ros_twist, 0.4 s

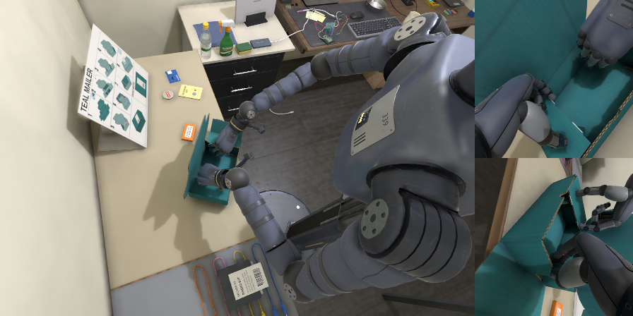R 471 -53 857, 52 11 -85, -19 98 1, 0, tips 16 43 122, 21 56 125, 5 52 125, -12 49 121, -28 50 109. L 428 91 901, -2 0 -100, -98 20 2, 49, tips 8 3 123, 16 -78 126, 6 -44 72, -10 -40 64, -21 -39 57. Base. Camera 313 380 1747, 6 -44 -90, -92 -38 12

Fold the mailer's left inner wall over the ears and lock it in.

right_twist: {linear: {x: -0.002, y: -0.001, z: -0.001}, angular: {x: 0.00, y: 0.02, z: 0.00}}
right_gripper: {position: 0.000}
right_thumb: {thumb_x: 0.000, thumb_y: 0.000, thumb_z: 0.000}
right_index: {index_x: 0.000, index_y: 0.000, index_z: 0.000}
right_middle: {middle_x: 0.000, middle_y: 0.000, middle_z: 0.000}
right_ring: {ring_x: 0.000, ring_y: 0.000, ring_z: 0.000}
right_little: {little_x: 0.000, little_y: 0.000, little_z: 0.000}
left_twist: {linear: {x: 0.000, y: 0.000, z: -0.004}, angular: {x: 0.00, y: 0.00, z: 0.00}}
left_gripper: {position: 0.030}
left_thumb: {thumb_x: -0.002, thumb_y: 0.008, thumb_z: 0.001}
left_index: {index_x: -0.003, index_y: -0.012, index_z: 0.001}
left_middle: {middle_x: 0.000, middle_y: 0.000, middle_z: -0.010}
left_ring: {ring_x: 0.000, ring_y: 0.000, ring_z: -0.010}
left_little: {little_x: 0.002, little_y: 0.000, little_z: -0.006}
cmd_vel: {linear: {x: 0.000, y: 0.000}, angular: {z: 0.000}}
